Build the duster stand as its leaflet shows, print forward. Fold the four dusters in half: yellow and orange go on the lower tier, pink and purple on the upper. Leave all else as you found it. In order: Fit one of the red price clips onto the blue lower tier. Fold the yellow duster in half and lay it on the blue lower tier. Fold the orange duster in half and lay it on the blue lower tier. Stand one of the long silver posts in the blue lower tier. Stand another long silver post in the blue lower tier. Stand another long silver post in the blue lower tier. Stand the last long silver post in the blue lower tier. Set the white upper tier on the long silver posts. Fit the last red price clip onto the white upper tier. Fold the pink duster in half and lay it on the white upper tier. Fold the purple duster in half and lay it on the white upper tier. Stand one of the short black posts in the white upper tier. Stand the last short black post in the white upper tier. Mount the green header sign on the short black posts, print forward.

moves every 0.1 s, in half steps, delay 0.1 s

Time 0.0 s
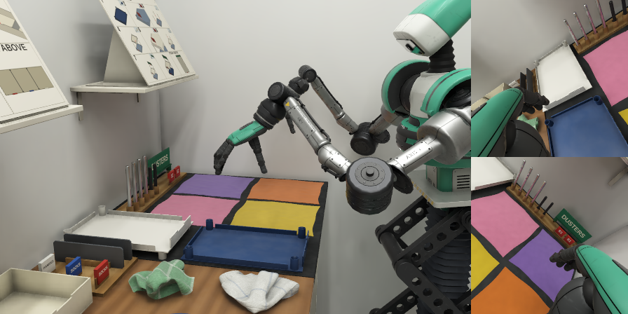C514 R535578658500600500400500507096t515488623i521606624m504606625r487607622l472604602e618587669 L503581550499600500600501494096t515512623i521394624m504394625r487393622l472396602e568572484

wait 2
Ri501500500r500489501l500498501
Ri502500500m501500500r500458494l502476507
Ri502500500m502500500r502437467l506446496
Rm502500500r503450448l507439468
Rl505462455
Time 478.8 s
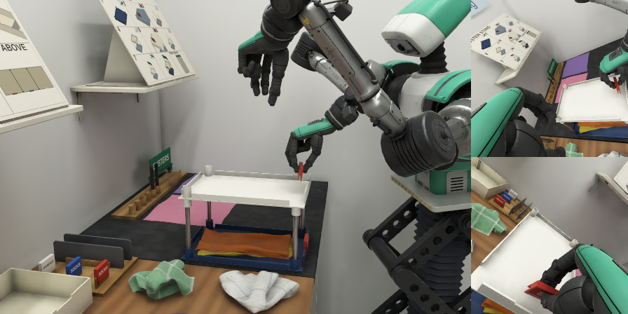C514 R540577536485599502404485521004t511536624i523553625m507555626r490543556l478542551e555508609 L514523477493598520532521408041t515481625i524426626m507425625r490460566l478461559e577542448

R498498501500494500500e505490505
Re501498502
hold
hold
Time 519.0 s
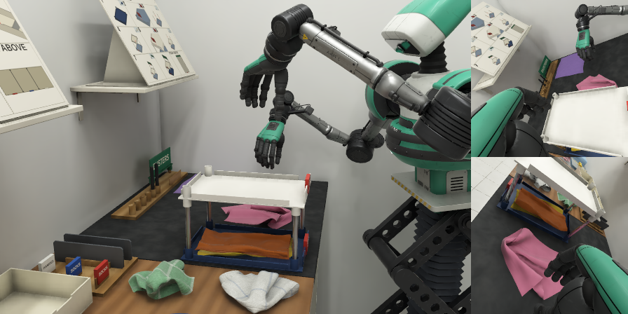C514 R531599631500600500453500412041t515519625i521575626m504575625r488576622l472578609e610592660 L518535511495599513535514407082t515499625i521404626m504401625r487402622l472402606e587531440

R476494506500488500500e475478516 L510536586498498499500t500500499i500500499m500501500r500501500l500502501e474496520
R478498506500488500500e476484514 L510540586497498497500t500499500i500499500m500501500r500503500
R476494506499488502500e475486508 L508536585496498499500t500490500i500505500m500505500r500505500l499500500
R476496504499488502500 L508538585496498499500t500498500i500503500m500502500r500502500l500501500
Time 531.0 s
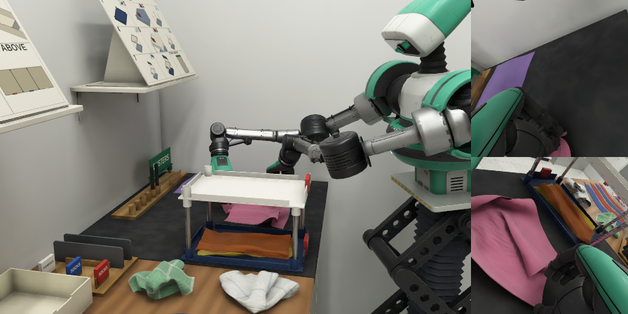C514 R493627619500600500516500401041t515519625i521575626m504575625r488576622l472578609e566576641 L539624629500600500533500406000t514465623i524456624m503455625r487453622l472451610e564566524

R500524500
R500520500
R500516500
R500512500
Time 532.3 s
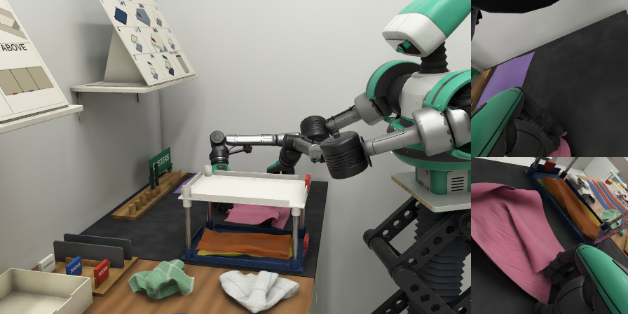C514 R493633618500600499516499401035t515521625i521573626m504570625r488569622l472571609e566576639 L540624629500600500533500406000t514465623i524456624m503455625r487453622l472451610e564566524

Rt500507499i500499499m500495500r500495500l500495500
Rm500495500r499495500l500495500
R501510502i499500500m500498500r499495500l500495500
Rt500506500m499500500r500495500l500495500
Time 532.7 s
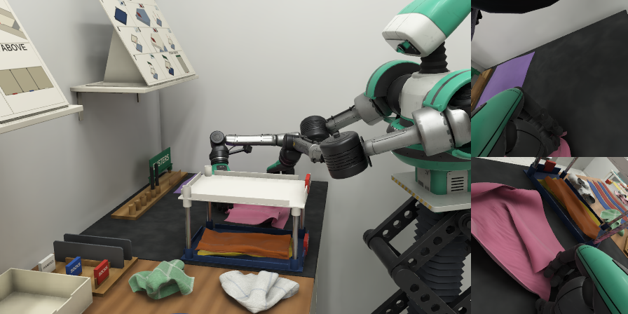C514 R492633618500600499516499401028t515526625i521573625m504566625r488563622l472565609e566576639 L540624629500600500533500406000t514465623i524456624m503455625r487453622l472451610e564566524

Ri500501500r500495500l500495500
Rt500505500r500495500l500495500
Rt501506500r500495500l501495500
Rt501506500r500494500l501495500
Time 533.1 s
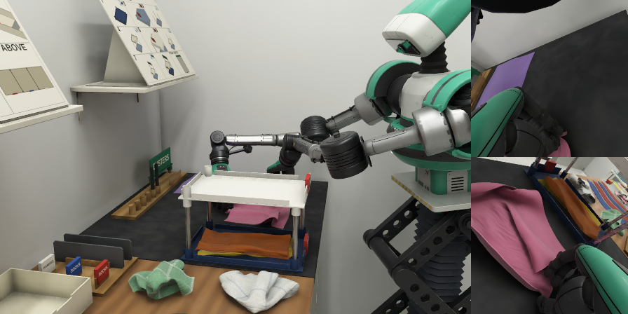C514 R493633618500600500516500401025t514531625i521574625m504567625r487557622l472558609e566577639 L540624629500600500533500406000t514465623i524456624m503455625r487453622l472451610e564566524

Rt500507499r500494500l500495500
Rt500508499r500494500l500495500
Rt500508499l500495500
Rt500509499
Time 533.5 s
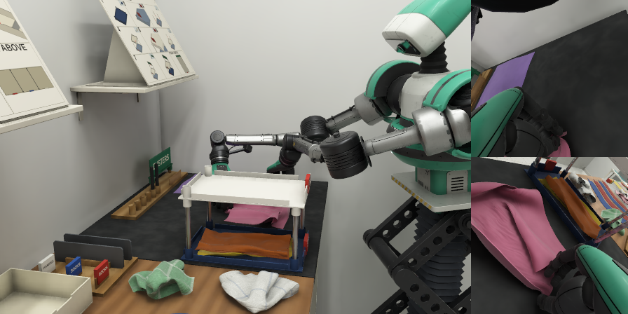C514 R492633619499600500516500401023t515533625i521574625m504567625r487549622l472552609e566576640 L540624629500600500533500406000t514465623i524456624m503455625r487453622l472451610e564566524

Rt500510499
Rt500511499
Rt500512498
Rt500512498
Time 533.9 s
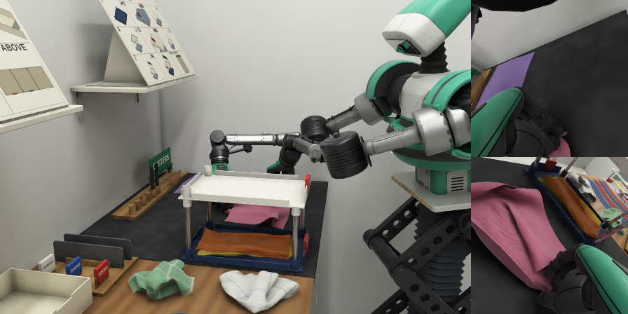C514 R492633619499600501516501401020t515535627i521574625m503566625r487547622l472549609e566576640 L540624629500600500533500406000t514465623i524456624m503455625r487453622l472451610e564566524

Rt502523492i500492499m501495499r500517500l500515500
Rt504538482i499484497m501491497l500517500
Rt507550472i499476493m501486495r500511500l500512500
Rt505534479i499481494
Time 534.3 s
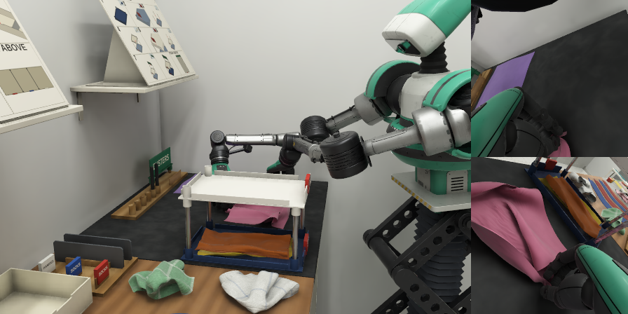C514 R492633619500600500516500401000t516553622i521567624m504562624r487560622l472560610e566577639 L540624629500600500533500406000t514465623i524456624m503455625r487453622l472451610e564566524

hold
hold
Rt504531479i499479493m500488495r500499500l501499500
hold
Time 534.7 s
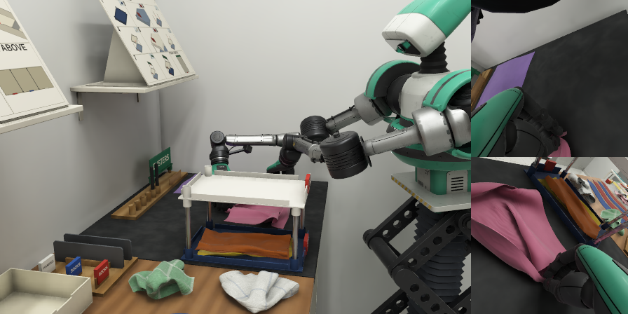C514 R493633619500600500516500401000t516556621i520568625m503563625r487561622l472563610e566576639 L540624629500600500533500406000t514465623i524456624m503455625r487453622l472451610e564566524

hold
R500504500t504526484i500482495m501489497 L500496500
R500500500t503523487i500484496m501491497 L500494500
R500494500t503520489i500486496 L501488498
R500486500t502519490i500487496m501492497r500499500l500499500 L503486497
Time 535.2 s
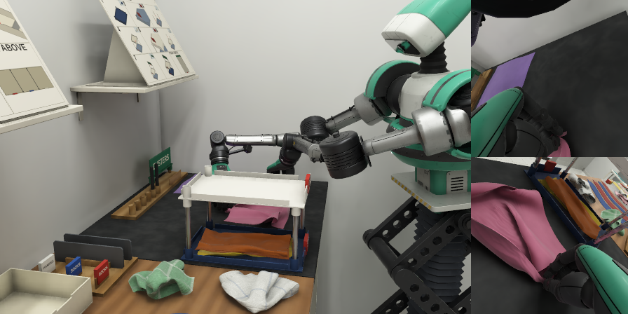C514 R493633619500600500516500401000t516556621i520568625m503562625r487561622l473563610e566577640 L540623629500600500533500406000t514465623i524456624m503455625r487453622l472451610e563565524

R502478501t502517491 L505480497
R502472501t501516492i500488497m501493498 L509478498500502500500e493484494
R502468501500502500500t501515492i499489497 L509474496500506500500
R502464501 L512472493500510500500
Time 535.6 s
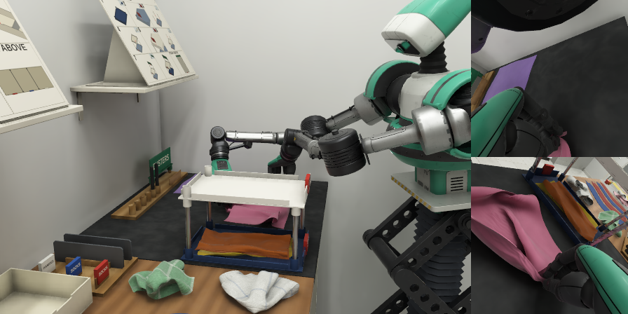C514 R493628619500600500516500401000t517556622i521568625m503561625r487560622l473562610e567576641 L541619629500600500532500405000t514465623i524456624m503455625r487453622l472451610e562564523

R503464503500504500500t501514493 L511472490500510500500t503484494
R505462503500504500500 L511472490500512500500
R507462506500506500500 L511472490499512498500
R507464506 L513472489501512498500
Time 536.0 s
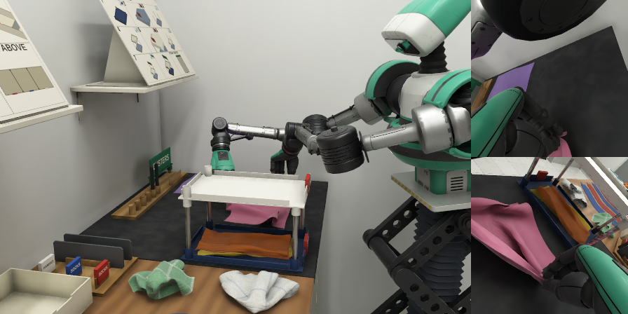C514 R493621619500600500514500401000t517555622i521568625m503561625r487560622l473562610e568576643 L543613627499600500524500403000t514465623i524456624m503455625r487453622l472451610e561561520

R507464506500504500500 L513472489500510500500
R507462504500504500500i500490497 L511472489500510500500
R507462504500506500500 L511470490500510500500
R507464506500506500500 L509472490500510500500
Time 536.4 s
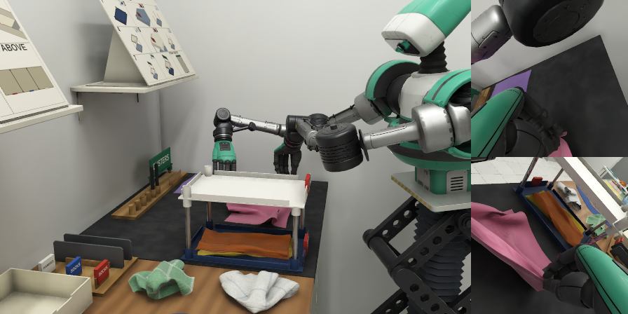C514 R495613620500600500510500401000t517555622i521568625m503561625r487560622l473562610e570576646 L545608625500600500517500401000t514465623i524456624m503455625r487453622l472451610e559559517

R507464504500506500500 L511472489498510499500
R508464502500508500500 L509470488498510499500
R510464503501508498500 L511470490501510498500
R509464505501508498500 L509472488501508498500e491474487
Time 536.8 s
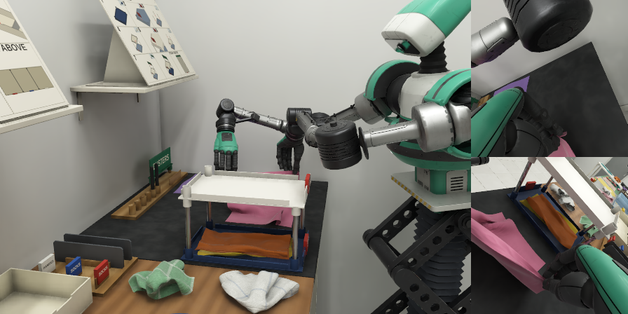C514 R496606621499600500505500400000t517555622i522568625m503561625r487560622l473562610e571575649 L547602623500600500510500400000t514465623i524456624m503454625r487453622l472451610e558557515

R510464503500508500500 L509470488500508500500e487460486
R510466503500508500500e508494517 L507470488500508500500e491466487
R510468503500506500500 L509474490500508500500
R508468502500506500500 L506474491500508500500
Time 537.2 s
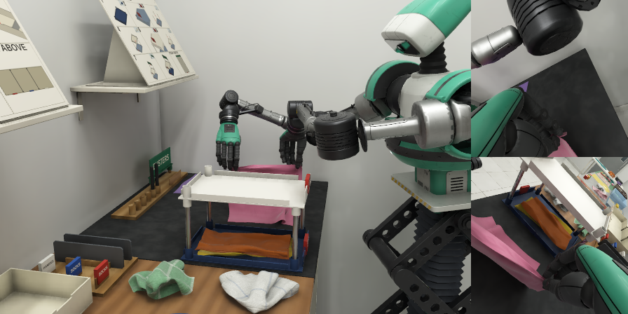C514 R498598622500600500500500400000t517555622i522568625m503561625r487560622l473562610e572575651 L549596620500600500504500400000t514465623i524456624m503455625r487453622l472451610e556551513

R508476500498506499500 L506480491500506500500
R506482502e505492514 L504484493500504500500e496482493
R504486501500502500500e506488516 L503488495500504500500e495476495
R504490501500502500500e505488514 L501490496e497478497
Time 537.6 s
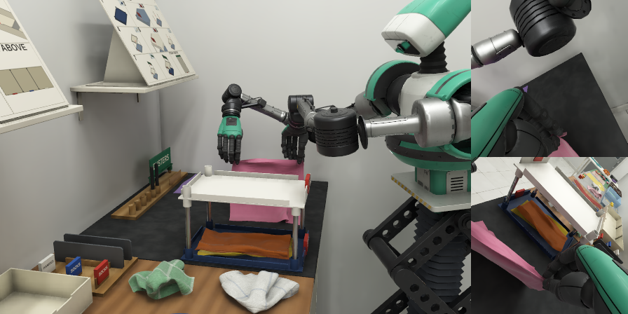C514 R499594622500600500496500400000t517555622i522568625m503561625r487560622l473562610e573573654 L550592619500600500500500400000t514465623i524456624m503455625r487453622l472451610e556549511

R502494501 Le498488499
hold
hold
hold
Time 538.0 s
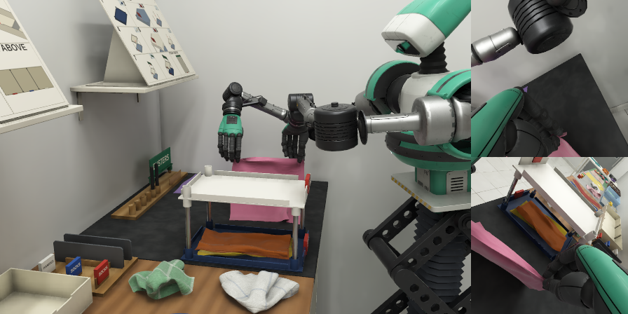C514 R500593622500600500496500400000t517555622i522568625m503561625r487560622l473562610e574572655 L550591618500600500499500400000t514465623i524456624m503455625r487453622l472451610e555546510

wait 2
R501494498t500512494i499491498m501494498 L502494501i495507497
R501488498500502500500 L502488501500502500500t503486495
R501480498t500511495m501495498 L501480498m501504498
R502474501502502501500 L501474496500502500500t504487495
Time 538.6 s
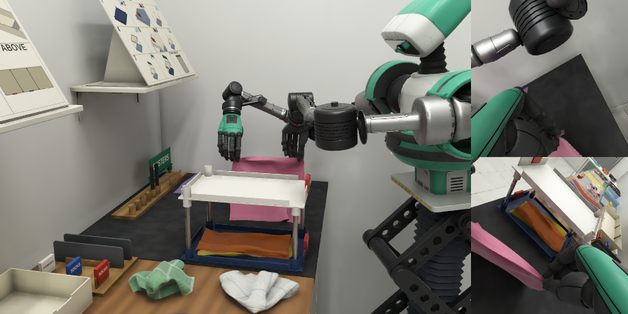C514 R500592622500600499495499400000t517555622i521568625m504561625r487560622l473562610e574572655 L551590618500600500498500400000t512465623i520454624m503454625r487453622l472451610e555546511

R502466499502504501500t500511495 L502468494500504500500e498472493
R501460498500504500500t500510495e495478509 L500462492i501509496e498456493
R501454496500504500500i499492498e496470514 L498454491500504500500t505486496e498448491
R501450496500506500500e493472511 L501450490500504500500e500450492
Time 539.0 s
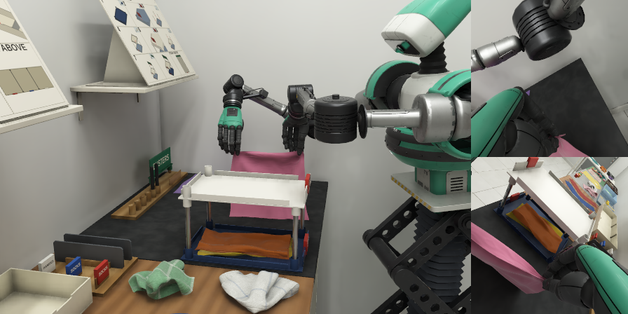C514 R500585622500600500493500400000t517555622i521568625m504561625r487560622l473562610e573569656 L551584617500600500496500400000t512466623i519454624m504454625r487453622l472451610e555540510

R502450494500506500500e491478504 L501448488500506500500t504487496e501458490
R500450494500506500500e491474504 L500448485500506500500e503460490
R500450492500504500500e492468508 L498448485501506498500e503458488
R500450492500504500500t500510496e491470504 L498450483
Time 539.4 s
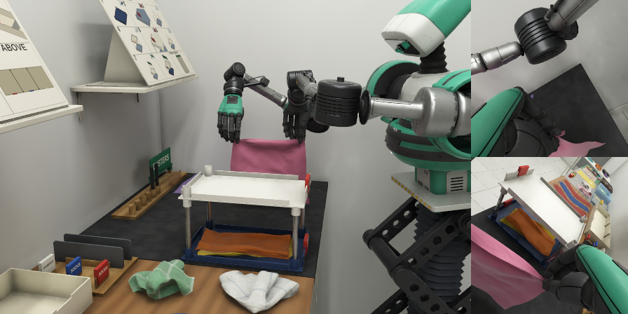C514 R500575621500600500489500401000t517555622i521568625m504561625r487560622l473562610e571563658 L551573615499600500493500400000t513465623i522454624m504454625r487453622l472451610e555531508

R501452490498506499500e490476499 L498452483500504500500
R501450490498506499500e490474499 L498450483500506500500
R501452490500504500500e491468504 L499452481
R499452489500504500500e488470499 L499452481498504499500
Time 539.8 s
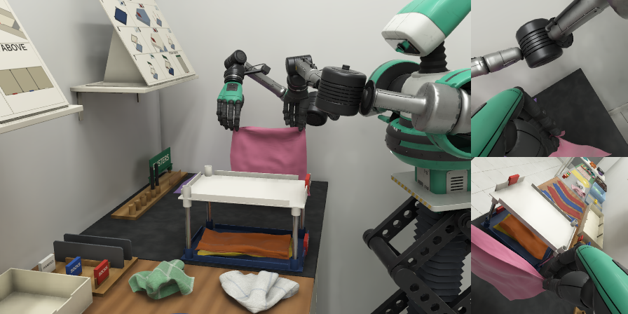C514 R500565619500600499486499401000t517556622i521568625m504561625r487560622l473562610e569557658 L550563612500600500489500401000t513465623i522454624m504454625r487453622l472451610e556525505

R498448485500504500500e486472492 L497450479498504499500
R499446481500504500500 L496448476500504500500
R498446477e481468487 L495448472
R497446474500504500500e486460492 L498446470500504500500
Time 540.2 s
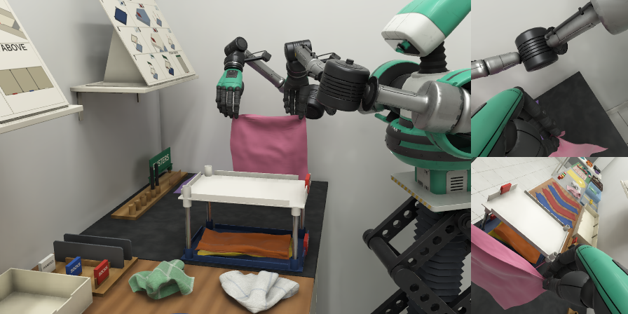C514 R499554616500600500483500401000t517556622i521568625m504561625r487560622l473562610e566551657 L550553607500600500486500401000t513465623i522454624m504454625r487453622l472451610e556522502

R497446474 L496448468
R497448472499504502500 L494450467500504500500
R496452468 L494452467
R494454467500504500500e483468479 L495454465500504500500
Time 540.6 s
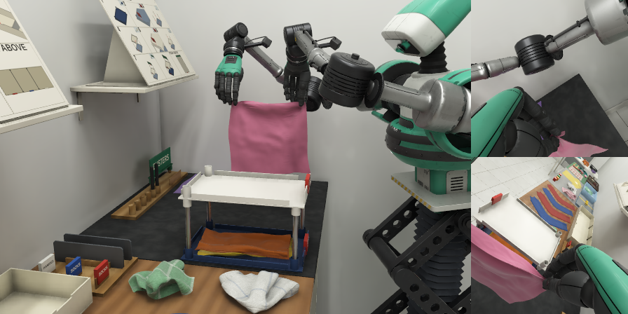C514 R498543611500600500481500402000t517556622i521568625m504561625r487560622l473562610e563544654 L549542601500600500484500401000t513465623i522454624m504454625r487453622l472451610e557519498

R493458465500504500500e488462484 L493458463
R493462465500504500500e488466482 L494464461498504499500
R493470463500504500500e487478478 L493470463498504499500
R493476463e487480478 L493476463
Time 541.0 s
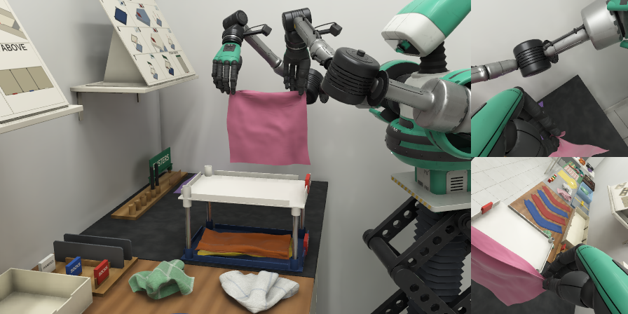C514 R497535603500600500478500402000t517556622i521568625m504561625r487560622l473562610e560537650 L548534593499600500482500402000t513465623i522454624m504454625r487453622l472451610e558516494

R493484463499502502500e489486480 L490482460500502500500
R491488464 L490488458
R492494461 L490492458
R490494458 L490492458
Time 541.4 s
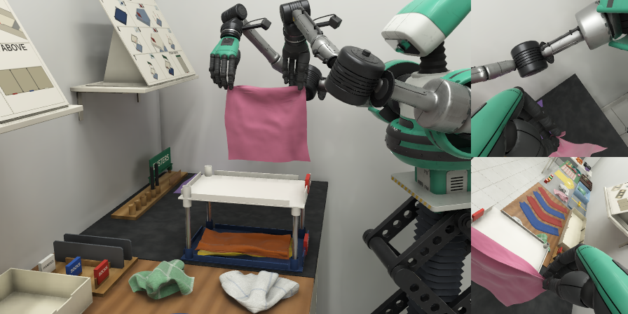C514 R495531596500600500477499403000t517556622i521568625m504561625r487560622l473562610e557534645 L546530585500600500480500402000t513465623i522454624m504454625r487453622l472451610e559516489

R491494456 L491494456
R490494454 L490496452
R490496452 L489496449
R489496449 L489494447
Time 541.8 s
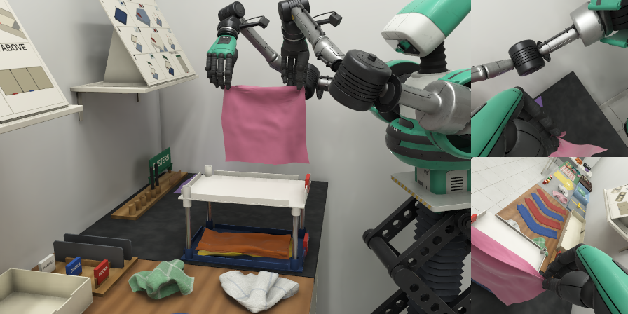C514 R493530587500600500477500403000t517556622i521568625m504561625r487560622l473562610e555532639 L544529576500600500480500402000t513465623i522454624m504454625r487453622l472451610e560518482

R489496447 L489496447
R487496447 L487496447
R488496451 L488496451
R491498456 L489498456
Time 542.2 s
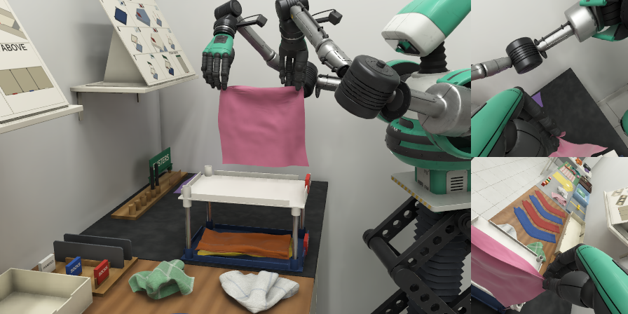C514 R491529576500600499477499403000t517556622i521568625m504561625r487560622l473562610e552530632 L541528565500600500480500402000t513465623i522454624m504454625r487453622l472451610e562521475

R493498463 L491500463500502500500
R494498469 L494500469
R494498478 L496498476
R496500484 L496498484
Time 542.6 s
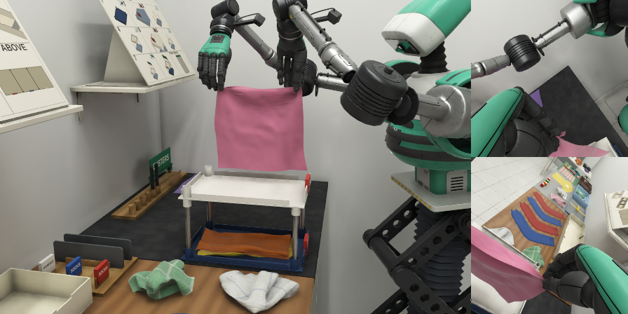C514 R489529568500600500477500403000t517556622i521568625m504561625r487560622l473562610e551528626 L540528556500600500480500402000t513465623i522454624m504454625r487453622l472451610e563523470

R498500491 L498498491
hold
hold
hold
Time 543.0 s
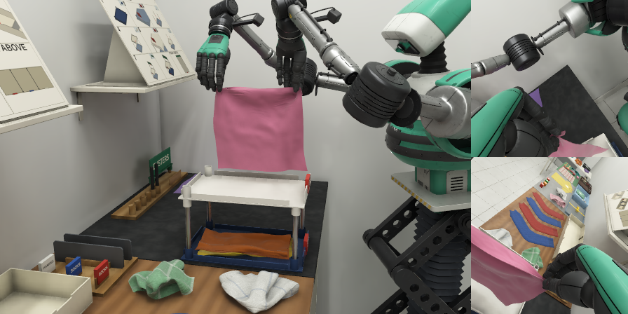C514 R489529566500600500477499403000t517556622i521568625m504561625r487560622l473562610e551528624 L539528554500600500479500402000t513465623i522454624m504454625r487453622l472451610e564523468

hold
hold
hold
hold
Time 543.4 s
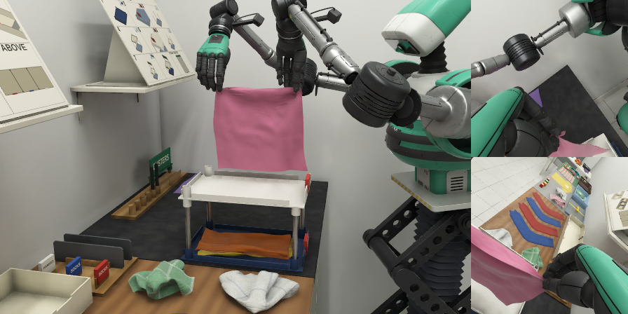C514 R489529566500600499477499403000t517556622i521568625m504561625r487560622l473562610e551528624 L539528554500600500479500402000t513465623i522454624m504454625r487453622l472451610e564523468

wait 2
R499502502 L499504504
R499508504 L498508508
R496514507 L497514512
R495516509 L496516514
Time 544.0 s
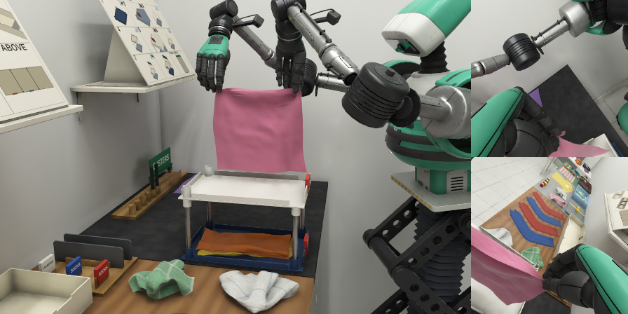C514 R488530566500600500477499403000t517556622i521568625m504561625r487560622l473562610e551528624 L539529555500600500479500402000t513465623i522454624m504454625r487453622l472451610e563523469

R494520507 L494520515
R492524506 L493522512
R493524504 L493524511e501504498
R496524501 L494524507e501504496
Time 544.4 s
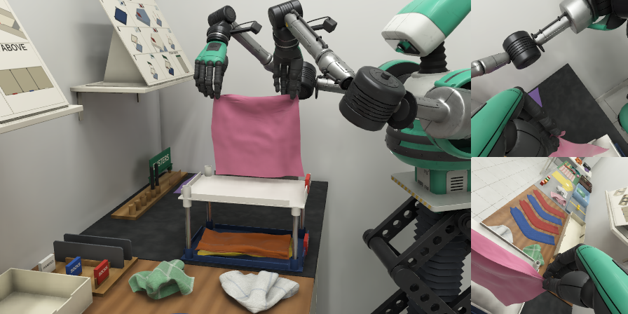C514 R487535568500600499477499403000t517556622i521568625m504561625r487560622l473562610e551531626 L537533558500600500479500402000t513465623i522454624m504454625r487453622l472451610e562525470

R496520493 L497520497
R496518482 L497518487
R494512469 L494514476
R493514463 L493514465
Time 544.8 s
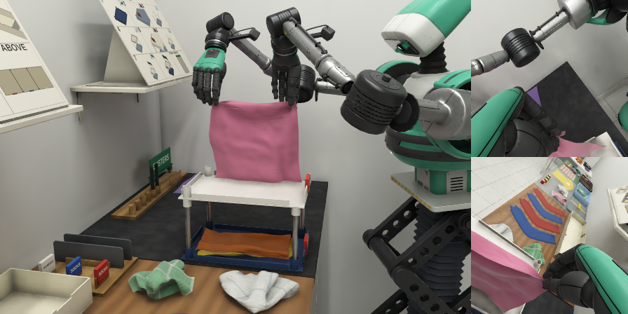C514 R486539566500600499477499403000t517556622i521568625m504561625r487560622l473562610e550533625 L536537557500600500479500402000t513465623i522454624m504454625r487453622l472451610e563526469

R492512461 L492514461
R491514463 L492514461
R492514467 L492516467498500499500
R495518472498500501500e497502489 L493518471
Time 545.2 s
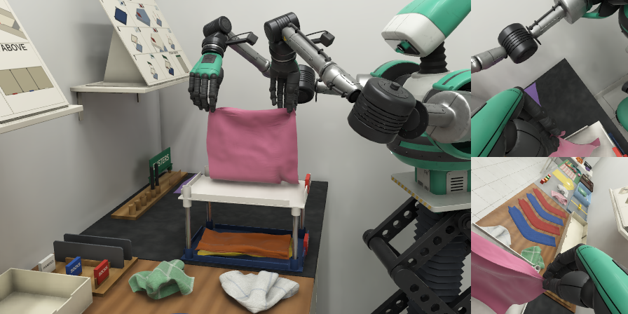C514 R484542558500600500477500403000t517556622i521568625m504561625r487560622l473562610e549533620 L535541549500600500479500402000t513465623i522454624m504454625r487453622l472451610e565529464

R494520476496500501500 L495518474496500501500
R494522476496500501500 L495520474496500501500
R494522476496500501500 L495522474496500501500
R495524474496500501500 L495524474496500501500
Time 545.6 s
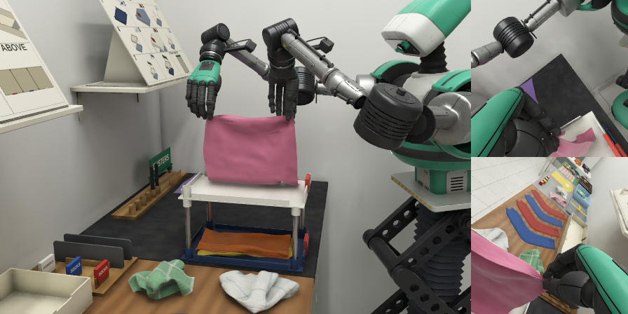C514 R483546552499600497477497403000t517556622i521568625m504561625r487560622l473562610e549534617 L533545543499600498480498402000t513465623i522454624m504454625r487453622l472451610e567532460

R494524476496500501500 L495524474496500501500
R496524476496500501500 L496524476496500501500
R496522476 L496524476496500501500
R496522476495500503500 L494524476496500501500
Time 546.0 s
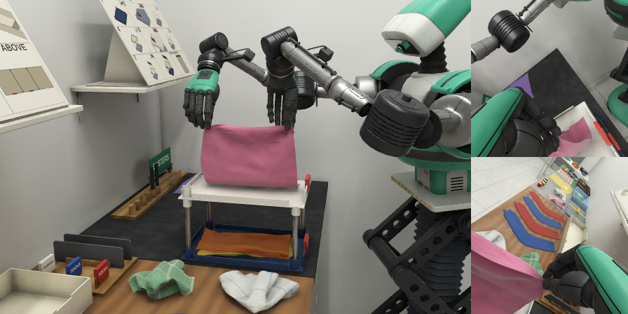C514 R482551547499600494477494403000t517556622i521568625m504561625r487560622l473562610e549537615 L532550538499600495480494402000t513465623i522454624m504454625r487453622l472451610e569534457

R494524476 L494524476496500501500
R494524476496500501500 L494524476496500501500e512502485
R494522476496500501500 L496524476496500501500
R496524476496500501500 L496524476496500501500
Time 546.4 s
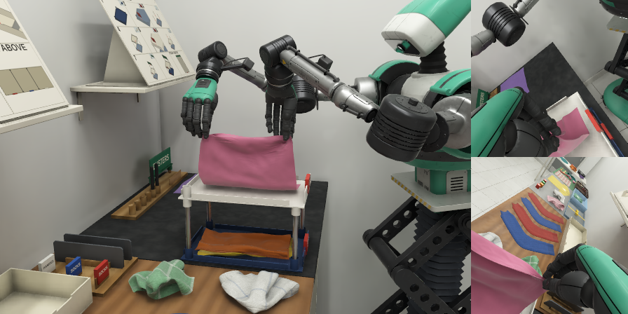C514 R480556542498600492477491403000t517556622i521568625m504561625r487560622l473562610e549540613 L531555533498600492480491402000t513465623i522454624m504454625r487453622l472451610e571536454

R496524476496500501500 L496526476496500501500
R494524476496500501500 L494524476496500501500
R494524476495500503500 L494524476496500501500
R494524478495500503500 L496524476496500501500
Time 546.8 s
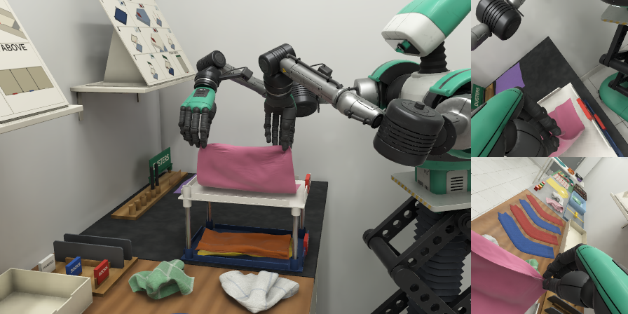C514 R479562537498599489477488403000t517556622i521568625m504561625r487560622l473562610e549542610 L530560527498599489480488403000t513465623i522454624m504454625r487453622l472451610e574537451

R495524478496500501500 L495524478495500503500
R495522478496500501500 L495522478495500503500
R495522478496500501500 L495522478496500501500
R496520482496500501500 L497520481
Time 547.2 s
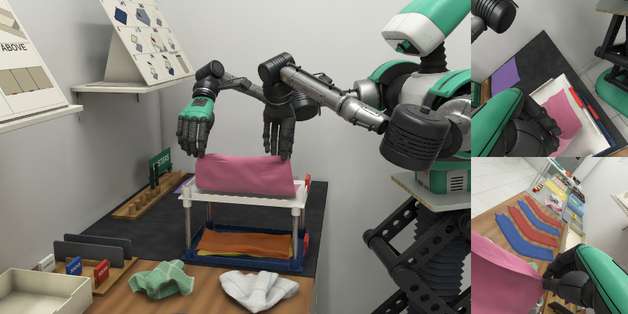C514 R478567532497599485477485404000t517555622i521568625m504561625r487560622l473562610e549545607 L529565523496599485480485403000t513465623i522454624m504454625r487453622l472451610e576539449

R496516484 L496516484498500501500
R497512489498500501500 L497512487498500501500
R498508491 L498510491
R500506494 L500508494498500499500
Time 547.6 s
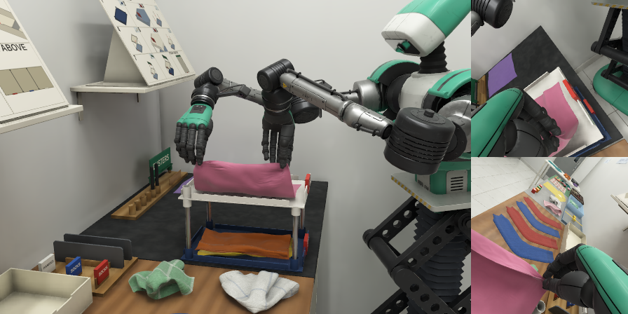C514 R477570529496599483477483404000t517555622i521568625m504561625r487560622l473562610e550546605 L528569519496599484480483403000t513465623i522454624m504454625r487453622l472451610e577540448

hold
hold
hold
R503500505498500499500 L501498504
R504500509 L504498509498500501500
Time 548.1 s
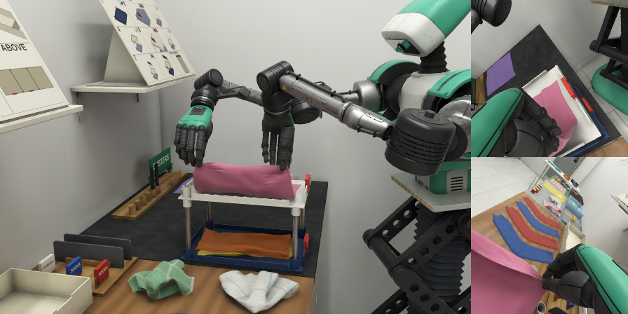C514 R477571528496599483477483404000t517555622i521568625m504561625r487560622l473562610e550547604 L528569519496598483480483404000t513465623i522454624m504454625r487453622l472451610e577540447

R505498514498500501500 L505498514496500501500
R505498520496500501500 L506498516494500500500
R508498525494500500500 L507498520491500502500
R509500529494500500500 L508498523491500504500
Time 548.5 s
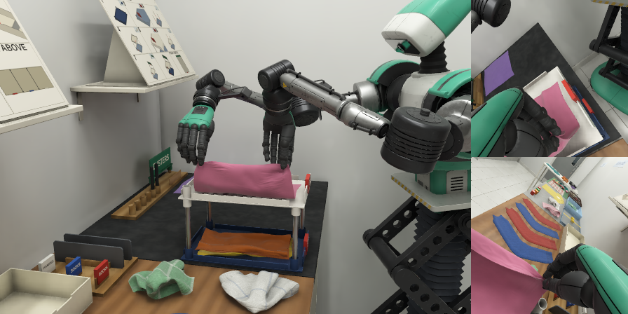C514 R478570531496598481477480405000t517555622i521568625m504561625r487560622l473562610e550549608 L528569521496598480480479404000t513465623i522454624m504454625r487453622l472451610e576540449

R510500532493500502500e505520545 L509500527491502504500
R511500536493500502500 L511502530489500503500
R511502536489500501500 L510504532487500503500e479484525
R510504534487500501500 L510506532489500503500
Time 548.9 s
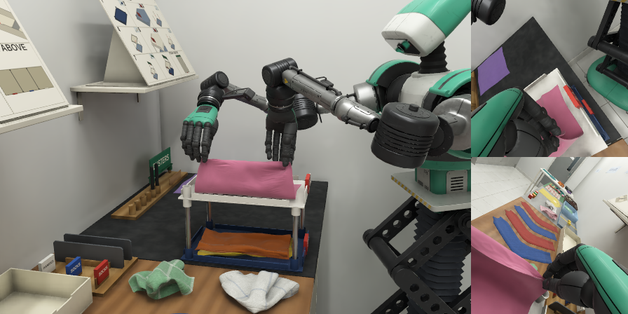C514 R480570538494597476477475406000t517555622i521568625m504561625r487560622l473562610e551554617 L530570527493596472481471406000t513465623i522454624m504454625r487453622l472451610e573539452

R510508534487500503500 L509508529489500503500
R510508532487500503500 L509508527489500503500
R509512529487500503500 L508508525489500503500
R507512527487498503500 L508510525489500503500
